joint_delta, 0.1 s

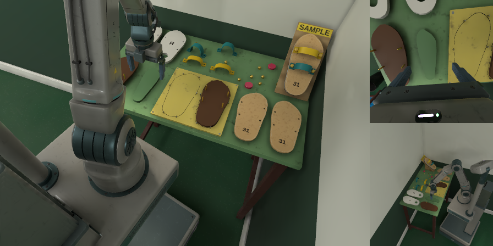R joints -22 18 4 129 -2 33 15, 396 165 81, 0 0 -100, 22 -97 0, 107. Torso joints 479. Base. Camera -94 -294 700, 50 29 -82, 55 -84 3

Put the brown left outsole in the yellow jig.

R428523510473495503584500 B500500500
